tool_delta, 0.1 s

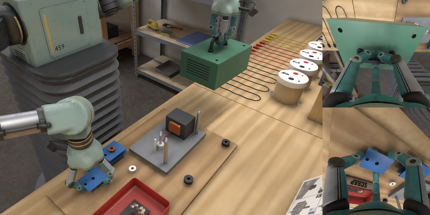R -181 602 467, 3 100 4, 63 -5 78, 63, tips 0 -39 146, 34 19 147, -35 19 146. L 206 337 831, 0 100 0, -16 0 -99, 0, tips 0 4 146, 5 -5 146, -5 -4 147. Base. Camera 632, 1 60 80, 100 -2 0

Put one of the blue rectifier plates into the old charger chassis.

R500501481500500500485t500501500i497499499m503499499 L500500499500500500548t500470477i466521464m536522462 B500500500
